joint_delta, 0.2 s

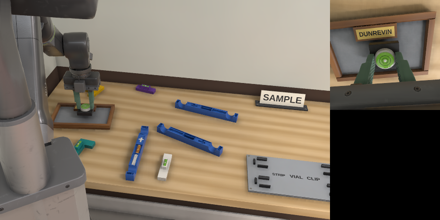R joints 23 40 86 0 55 8, 496 -254 56, -1 0 -100, -50 -86 0, 34. Torso joints 388. Camera -533 10 760, 71 -40 -57, -48 -88 2

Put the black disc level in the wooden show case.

R500510505500485500491
